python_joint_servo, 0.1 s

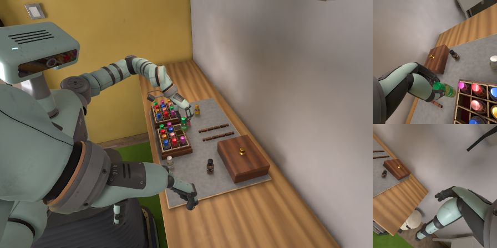R joints -36 101 101 109 150 -127 73, 336 -408 419, 0 0 -100, 100 0 0, 81, tips 13 -10 103, 18 89 104, 3 90 105. L joints 82 62 -56 121 93 -81 62, 490 86 169, 1 0 -100, -77 64 0, 16, tips 13 -25 104, 18 -54 105, 3 -52 105. Torso joints 184. Base. Camera 360 -557 685, 16 75 -64, 96 -27 -7
right.servo_j([-0.636, 1.763, 1.763, 1.894, 2.627, -2.208, 1.277])
right.gripper.move(0.081)
right.move_thumb(0.013, -0.010, 0.103)
right.move_index(0.018, 0.089, 0.104)
right.move_middle(0.003, 0.090, 0.105)
left.servo_j([1.437, 1.083, -0.973, 2.109, 1.629, -1.415, 1.089])
left.gripper.move(0.016)
left.move_thumb(0.013, -0.025, 0.104)
left.move_index(0.018, -0.054, 0.105)
left.move_middle(0.003, -0.052, 0.105)
torso.move(0.184)
base.move(0.000, 0.000, 0.000)

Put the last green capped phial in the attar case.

right.servo_j([-0.636, 1.763, 1.762, 1.893, 2.625, -2.207, 1.276])
left.servo_j([1.415, 1.126, -0.979, 2.184, 1.602, -1.421, 1.162])
left.gripper.move(0.001)
left.move_thumb(0.013, -0.029, 0.103)
left.move_index(0.018, -0.052, 0.105)
left.move_middle(0.003, -0.050, 0.105)
